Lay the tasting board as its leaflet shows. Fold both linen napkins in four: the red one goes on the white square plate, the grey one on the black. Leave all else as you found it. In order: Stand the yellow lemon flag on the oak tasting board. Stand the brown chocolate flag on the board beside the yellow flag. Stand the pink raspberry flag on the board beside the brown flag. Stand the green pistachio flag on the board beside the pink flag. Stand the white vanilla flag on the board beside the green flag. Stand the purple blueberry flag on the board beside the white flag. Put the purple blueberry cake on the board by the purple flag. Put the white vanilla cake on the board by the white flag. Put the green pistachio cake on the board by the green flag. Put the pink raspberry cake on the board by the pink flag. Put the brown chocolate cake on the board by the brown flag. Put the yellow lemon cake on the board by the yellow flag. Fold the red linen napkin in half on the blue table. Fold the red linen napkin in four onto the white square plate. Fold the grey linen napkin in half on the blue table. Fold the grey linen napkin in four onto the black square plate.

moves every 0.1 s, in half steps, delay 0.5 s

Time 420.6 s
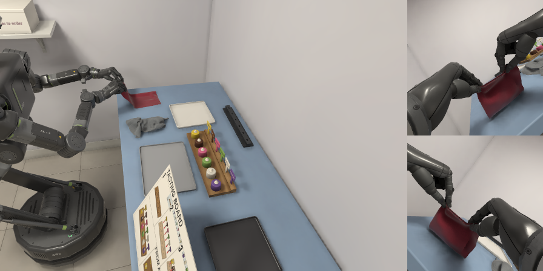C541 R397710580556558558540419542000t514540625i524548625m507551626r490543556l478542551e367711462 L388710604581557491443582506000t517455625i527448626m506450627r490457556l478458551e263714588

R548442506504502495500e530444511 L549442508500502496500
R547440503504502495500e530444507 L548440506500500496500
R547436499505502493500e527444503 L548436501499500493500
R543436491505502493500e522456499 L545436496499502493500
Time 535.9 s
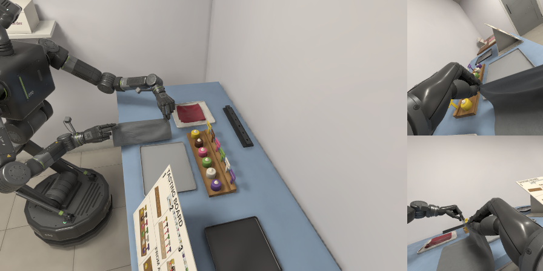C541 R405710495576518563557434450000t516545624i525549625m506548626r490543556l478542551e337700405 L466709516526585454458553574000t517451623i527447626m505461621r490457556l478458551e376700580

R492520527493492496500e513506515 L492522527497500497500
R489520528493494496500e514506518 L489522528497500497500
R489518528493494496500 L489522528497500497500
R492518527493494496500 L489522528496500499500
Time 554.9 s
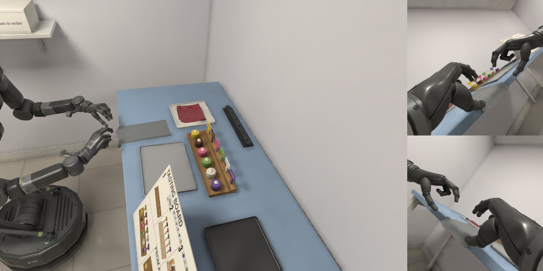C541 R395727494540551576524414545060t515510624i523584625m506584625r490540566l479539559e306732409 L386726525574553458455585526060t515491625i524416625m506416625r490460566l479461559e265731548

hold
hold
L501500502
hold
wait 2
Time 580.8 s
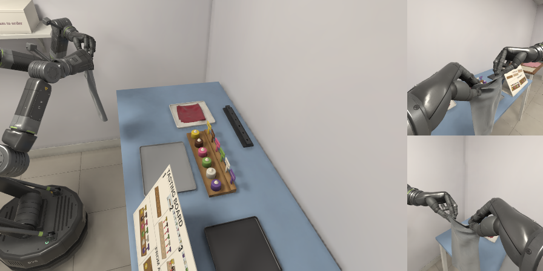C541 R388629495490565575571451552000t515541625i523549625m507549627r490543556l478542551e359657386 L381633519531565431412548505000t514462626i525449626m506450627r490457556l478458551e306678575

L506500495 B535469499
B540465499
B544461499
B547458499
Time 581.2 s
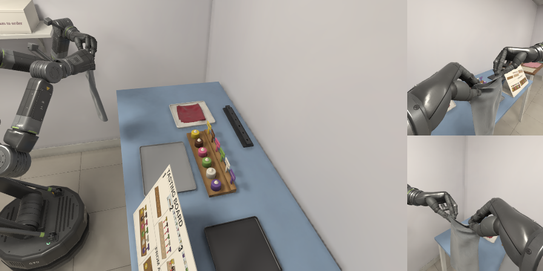C541 R391628494490566575570451552000t515541625i523549625m507549627r490543556l478542551e363657384 L384632518532565431413548505000t514462626i525449626m506450627r490457556l478458551e310678573

B551454499
B553453499
B553453499
B555452499
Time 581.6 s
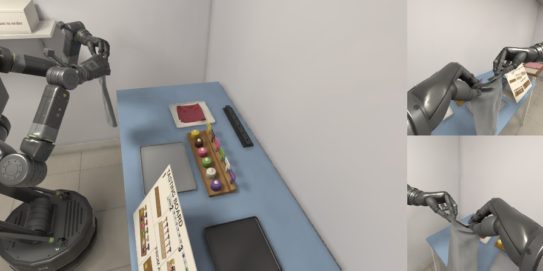C541 R409628485490565575571451551000t515541625i523549625m507549627r490543556l478542551e380657376 L402632509531565431413548505000t514462626i525449626m506450627r490457556l478458551e328678565

B554452499
B553453499
R496498499 B550455500
B547458500
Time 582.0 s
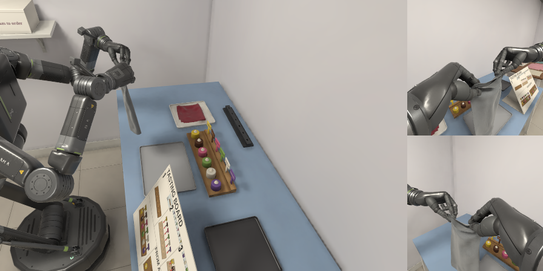C541 R435629473491565575571452551000t515541625i523549625m507549627r490543556l478542551e405657364 L428633497531565431412548506000t514462626i525449626m506450627r490457556l478458551e353678554

B544461499
B539465499
B534470499
B529475500
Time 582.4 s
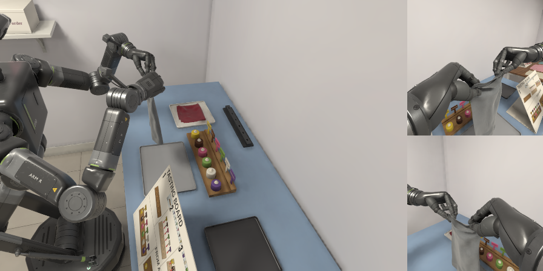C541 R463629460491565575571452551000t515541625i523549625m507549627r490543556l478542551e432657351 L456633484531565431412548506000t514462626i525449626m506450627r490457556l478458551e381678541

B522481500
B515487500
B508492499
hold
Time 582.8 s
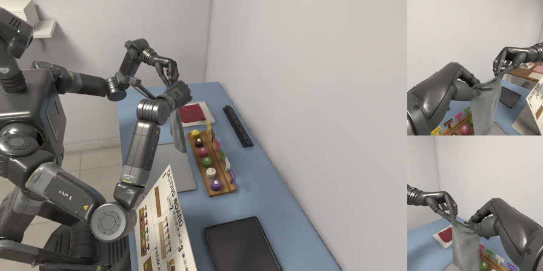C541 R485629448491565575571452551000t515541625i523549625m507549627r490543556l478542551e454657340 L479633472531565431412548506000t514462626i525449626m506450627r490457556l478458551e403678530

hold
hold
hold
hold
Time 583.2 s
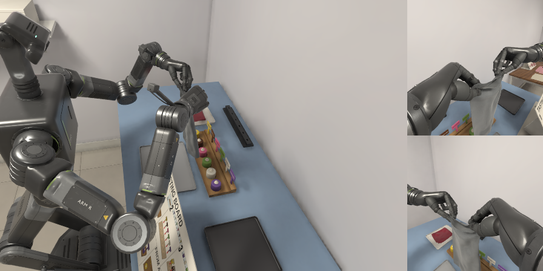C541 R497629443491565575571452551000t515541625i523549625m507549627r490543556l478542551e466657335 L490633467531565431412548506000t514462626i525449626m506450627r490457556l478458551e415678525

hold
hold
hold
hold
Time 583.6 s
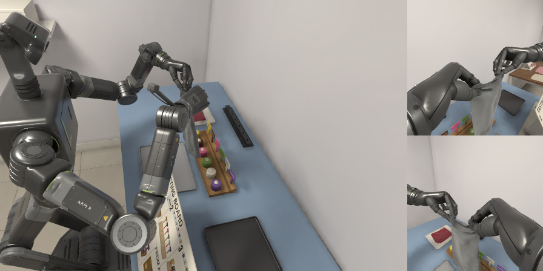C541 R497628443491565575571451551000t515541625i523549625m507549627r490543556l478542551e467657334 L490632467531565431413548506000t514462626i525449626m506450627r490457556l478458551e416678524

hold
hold
hold
hold
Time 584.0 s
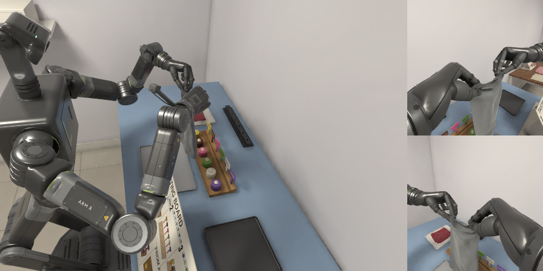C541 R498629443491565575571452551000t515541625i523549625m507549627r490543556l478542551e467657334 L491633467531565431412548506000t514462626i525449626m506450627r490457556l478458551e416678524

Le490488520
Le479468546
Le470454560
Le469448558
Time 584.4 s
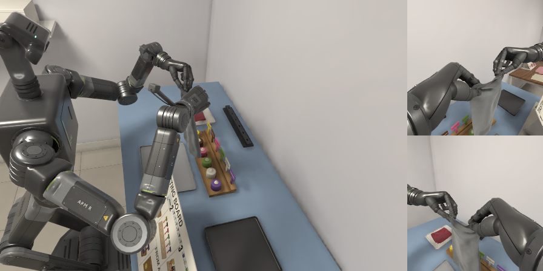C541 R498629443491565575571451551000t515541625i523549625m507549627r490543556l478542551e467657334 L491633467531565431413548506000t514462626i525449626m506450627r490457556l478458551e416678524

Le468446553
Le470442547
Le471442542
Le473446536
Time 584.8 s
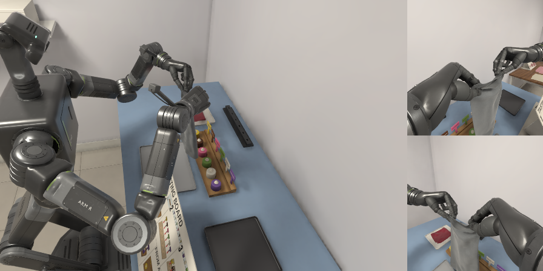C541 R498629442491565575571451551000t515541625i523549625m507549627r490543556l478542551e467657334 L491633466531565431413548506000t514462626i525449626m506450627r490457556l478458551e414676528

hold
hold
hold
hold
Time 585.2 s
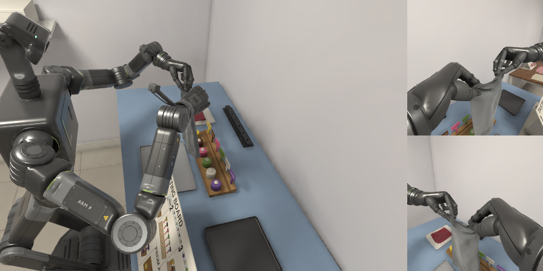C541 R498629443491565575571451551000t515541625i523549625m507549627r490543556l478542551e467657334 L491633467531565431412548506000t514462626i525449626m506450627r490457556l478458551e408665539

hold
hold
hold
hold
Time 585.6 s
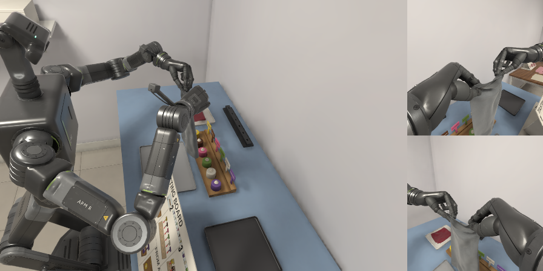C541 R498629443491565575571452551000t515541625i523549625m507549627r490543556l478542551e467657334 L491633467531565430413548506000t514462626i525449626m506450627r490457556l478458551e405658544

hold
hold
B500499500
B500494500
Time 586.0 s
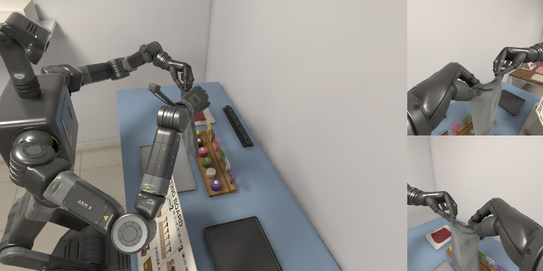C541 R498629443491565575571452551000t515541625i523549625m507549627r490543556l478542551e467657334 L491633467531565430412548506000t514462626i525449626m506450627r490457556l478458551e405658544

B500485500
B500475500
B500466500
B501458500
B501451500
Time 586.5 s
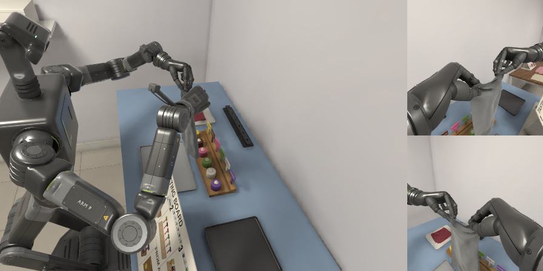C541 R498629443491566575571452551000t515541625i523549625m507549627r490543556l478542551e467657334 L491633467531565430413548506000t514462626i525449626m506450627r490457556l478458551e405658544

B501446500
B500442499
B500438499
B501434500
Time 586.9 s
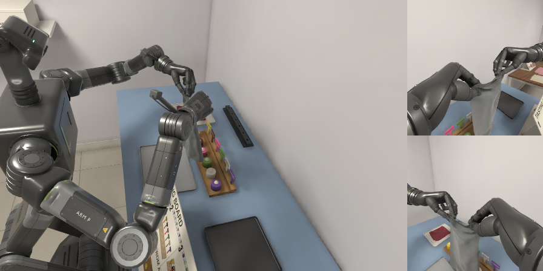C541 R501629432491566575571452551000t515541625i523549625m507549627r490543556l478542551e469657324 L494633456531565430413548506000t514462626i525449626m506450627r490457556l478458551e408658534

B501432500
B501433500
B501436499
B501438500
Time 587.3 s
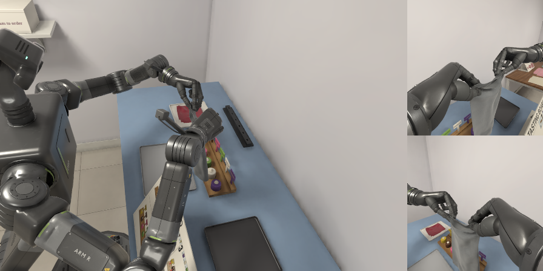C541 R508629410491566575571452551000t515541625i523549625m507549627r490543556l478542551e476657304 L501633434530565430412548506000t514462626i525449626m506450627r490457556l478458551e414658513

B500443500
B500448500
B500453499
B501461500
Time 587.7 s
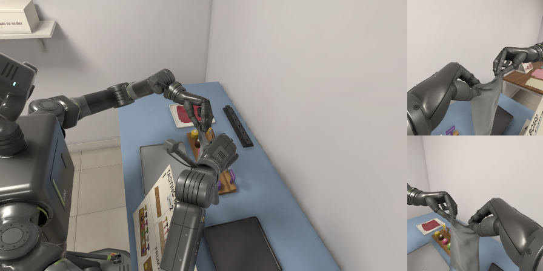C541 R516629382491565575571451551000t515541625i523549625m507549627r490543556l478542551e484657277 L509633406530565431412548507000t514462626i525449626m506450627r490457556l478458551e422658487

B501469500
B500478500
B500487500
hold
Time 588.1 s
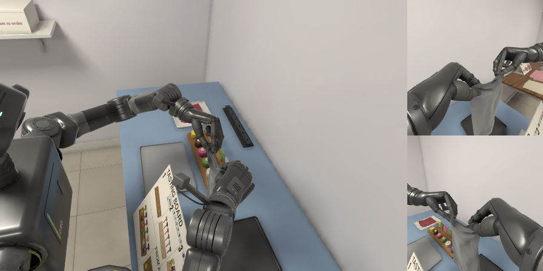C541 R522629359491565575571451551000t515541625i523549625m507549627r490543556l478542551e491657253 L516633383530565431413548507000t514462626i525449626m506450627r490457556l478458551e429658463

hold
hold
hold
hold
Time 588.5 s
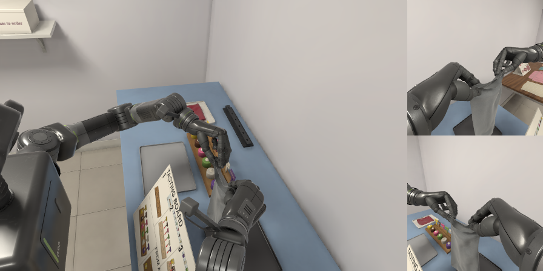C541 R526629347491565575571452551000t515541625i523549625m507549627r490543556l478542551e495657241 L519633371530565431412548507000t514462626i525449626m506450627r490457556l478458551e433658450

hold
hold
hold
hold
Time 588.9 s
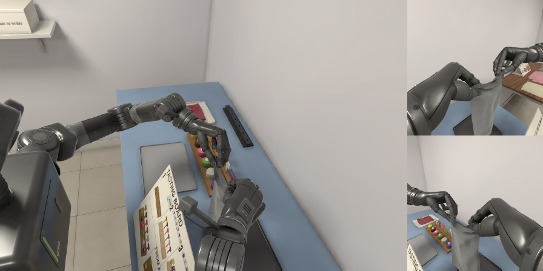C541 R526629348491566575571452551000t515541625i523549625m507549627r490543556l478542551e495657239 L519633372531565430413548506000t514462626i525449626m506450627r490457556l478458551e433658449

hold
hold
hold
hold
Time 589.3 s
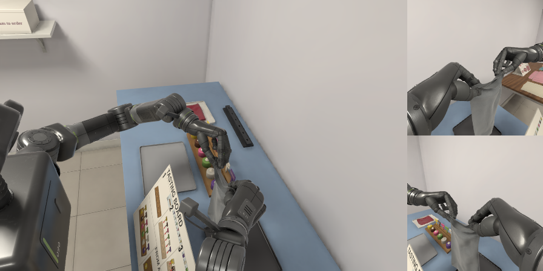C541 R526629348491565575571451551000t515541625i523549625m507549627r490543556l478542551e495657239 L519633372530565430413548507000t514462626i525449626m506450627r490457556l478458551e433658449

hold
hold
R498498493 L498498493 B500502500
R499498487 L499498487 B501506500
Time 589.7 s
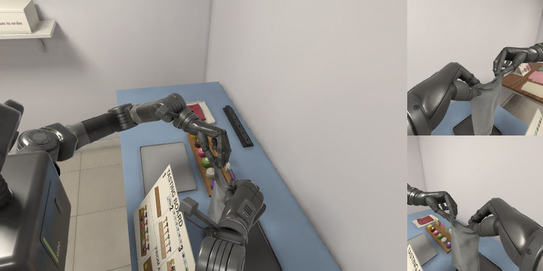C541 R526629348491565575571452551000t515541625i523549625m507549627r490543556l478542551e495657239 L519633372530565430413548507000t514462626i525449626m506450627r490457556l478458551e433658449

R501498482 L499498481 B502509500
R501498484 L499498483 B502511500
R501498484 L501498484 B501511500
R498498485 L498496485 B501509499
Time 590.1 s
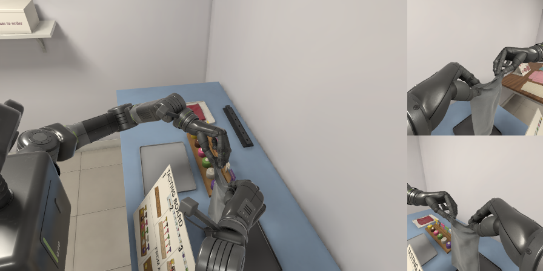C541 R526629348491565575571452551000t515541625i523549625m507549627r490543556l478542551e495657239 L519633372531565430413548506000t514462626i525449626m506450627r490457556l478458551e433658449

R495496488 L496496491
hold
hold
hold
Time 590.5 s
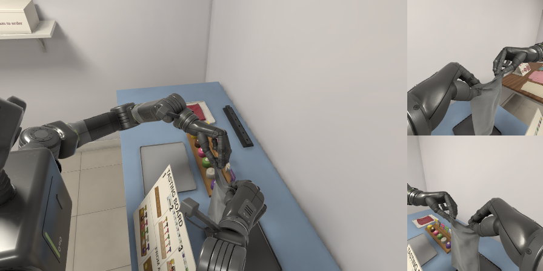C541 R526629348491565575571451551000t515541625i523549625m507549627r490543556l478542551e493658240 L519633372530565430412548507000t514462626i525449626m506450627r490457556l478458551e435658451

L498498499
R497498503
hold
hold
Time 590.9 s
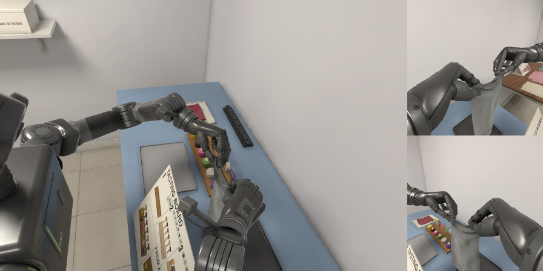C541 R526629348491565575571451551000t515541625i523549625m507549627r490543556l478542551e492658240 L519633372530565430413548507000t514462626i525449626m506450627r490457556l478458551e436658452

hold
hold
hold
hold
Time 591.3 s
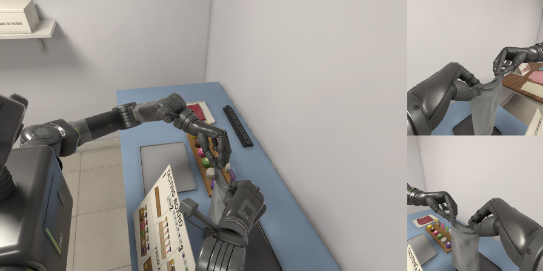C541 R526629347491565575571452551000t515541625i523549625m507549627r490543556l478542551e492658240 L519633371530565430412548507000t514462626i525449626m506450627r490457556l478458551e436658452

R498504499e503512505 L498504499e504514495
R498520499e504538514 L498520499e510540488
R499538502e507560519 L500538500e515566485
R499548502e507570519 L500548500e515576485
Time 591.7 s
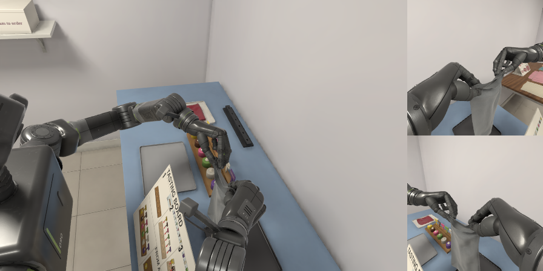C541 R526629347491565575571452551000t515541625i523549625m507549627r490543556l478542551e492658240 L519633371530565430413548507000t514462626i525449626m506450627r490457556l478458551e436658452

R498546499e508568517 L498546499e514572487
R496538499e510560515 L496538499e516564488
R494520498e508542515 L496522499e516548488
Re505520512 L496504499e511524491
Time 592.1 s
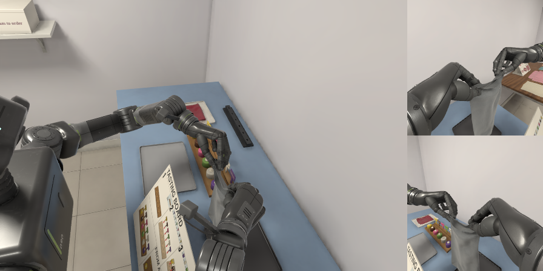C541 R526632347491566575571451551000t515541625i523549625m507549627r490543556l478542551e492661241 L519636371530565430413548507000t514462626i525449626m506450627r490457556l478458551e437661451

hold
R496498499 L496498501
hold
hold
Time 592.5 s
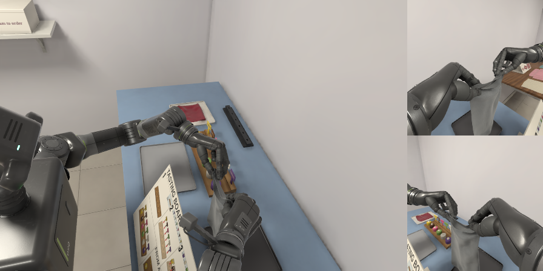C541 R526641348491565575571452551000t515541625i523549625m507549627r490543556l478542551e494675244 L520645371530565430412548507000t514462626i525449626m506450627r490457556l478458551e440676448

hold
hold
Le491476518
L496498499e480454534
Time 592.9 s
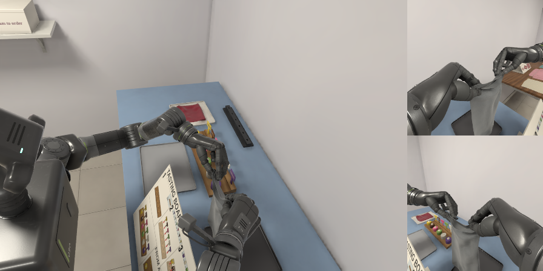C541 R526641347491565575571451551000t515541625i523549625m507549627r490543556l478542551e494677246 L519645371530565430413548507000t514462626i525449626m506450627r490457556l478458551e441679447

Le478444535
Le477450531
Le478446527
Le481454522
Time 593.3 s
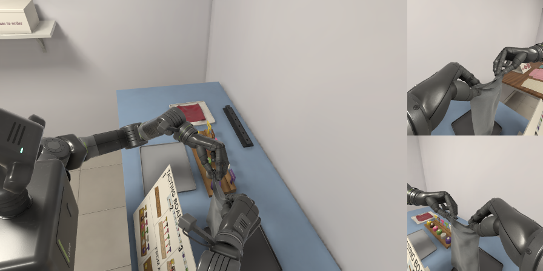C541 R526641347491565575571452551000t515541625i523549625m507549627r490543556l478542551e494677246 L519645371530565430413548507000t514462626i525449626m506450627r490457556l478458551e441679447

hold
hold
hold
hold
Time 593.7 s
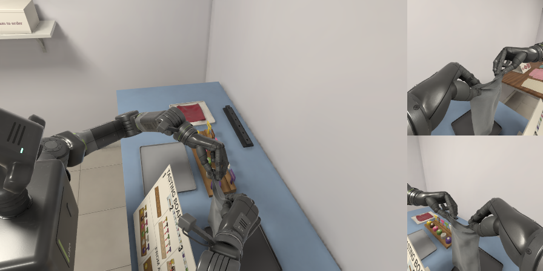C541 R526641347491565575571451551000t515541625i523549625m507549627r490543556l478542551e494677246 L519645371530565430413548507000t514462626i525449626m506450627r490457556l478458551e437669454

hold
Re499480483
Re495462465
Re494456463
Re493456465
hold
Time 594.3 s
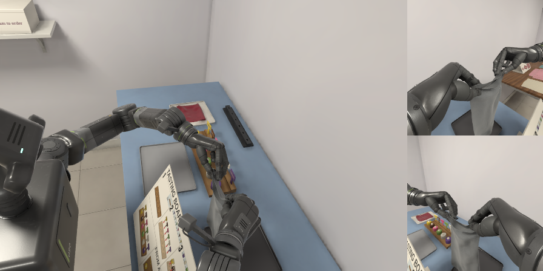C541 R526641347491565575571452551000t515541625i523549625m507549627r490543556l478542551e494677246 L519645371530565430413548507000t514462626i525449626m506450627r490457556l478458551e435663456

Re497484489
hold
hold
hold
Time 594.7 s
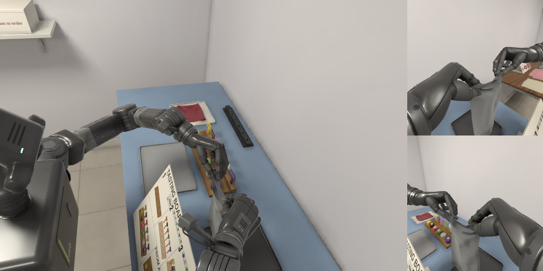C541 R526641347491566575571451551000t515541625i523549625m507549627r490543556l478542551e494671241 L519645371530565430413548507000t514462626i525449626m506450627r490457556l478458551e435663456

hold
hold
hold
hold
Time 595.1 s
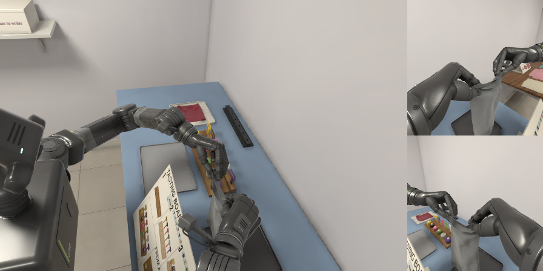C541 R526641347491565575571451551000t515541625i523549625m507549627r490543556l478542551e493667237 L519645371530565430413548507000t514462626i525449626m506450627r490457556l478458551e435663456

hold
R497506497 L497506497
R496514493498500501500 L496514493501500502500
R495522488496500501500 L493522490503498503500
R493524488496500501500 L493524488503498503500
R493530488495500503500 L493530488503498503500
R493532488495498503500 L493532488505500504500
R493534490495498503500 L491536489505500505500
R494534492495500503500 L492534492
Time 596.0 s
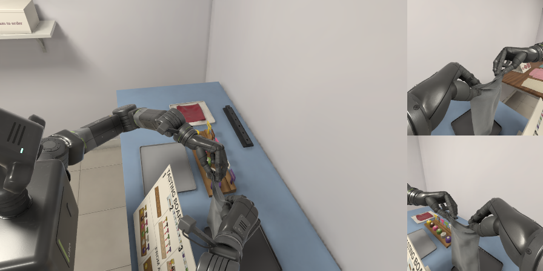C541 R526643347491566575572452551000t515541625i523549625m507549627r490543556l478542551e492668237 L519647371530566431412547507000t514462626i525449626m506450627r490457556l478458551e435664456

R493536496496500501500 L493536494503498503500
R492534498496500501500 L495536496503500503500
R494532498496500501500 L494534498503500503500
R494530498496500501500 L494530500503500503500
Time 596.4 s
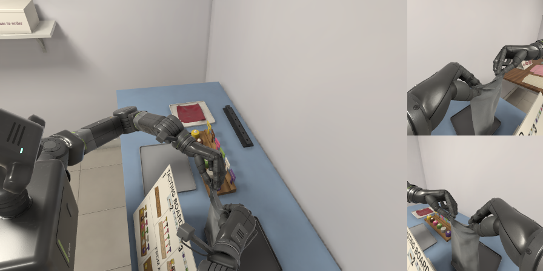C541 R525649344490568572572455553000t515541625i523549625m507549627r490543556l478542551e490669234 L518653368529568433411545507000t514462626i525449626m506450627r490457556l478458551e435666456

R494526500 L494524500e493502504
R496520501498500501500 L496520501501500502500
R503514503 L503514503
R511506505 L511506505
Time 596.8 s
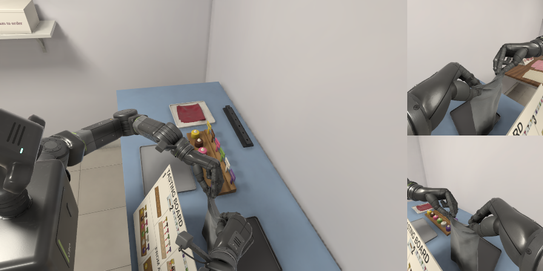C541 R524657343489570570572457554000t515541625i524550625m507549627r490543556l478542551e487672231 L517661367528570435410543508000t514462626i525449626m506450627r490457556l478458551e434669456

R517502505 L517504507
R521502506 L519502507
R523502507 L523502507
R523504507 L523504507
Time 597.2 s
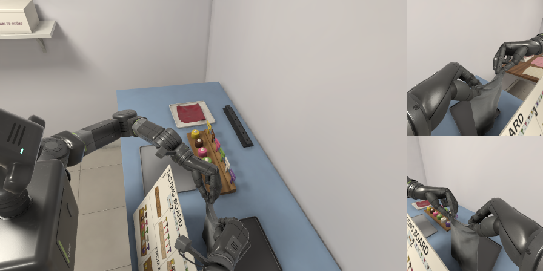C541 R523663343488572569573459555000t515541625i524550626m507549627r490543556l478542551e486674231 L516667367526572436409541508000t514462626i525449626m506450627r490457556l478458551e433671456

R523504507 L525506507
R525506507 L526506510
R528506510501500498500 L528506510501500498500
R531508509 L528508510501502496500
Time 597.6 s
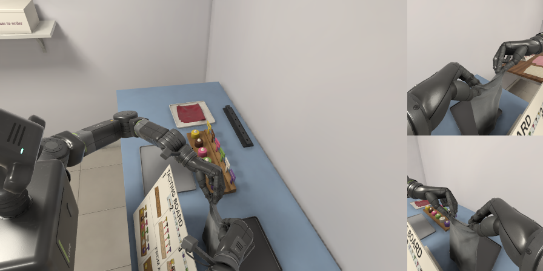C541 R527664344488572568573460555000t515541625i524550626m507549627r490543556l478542551e487675233 L520669368526572436409540508000t514462626i525449626m506450627r490457556l478458551e434671455

R531510509499498496500 L530510511
R531512509499496496500 L530512511502502499500
R531514509 L531514509503504497500
R527516508501498498500e508502517 L527514508
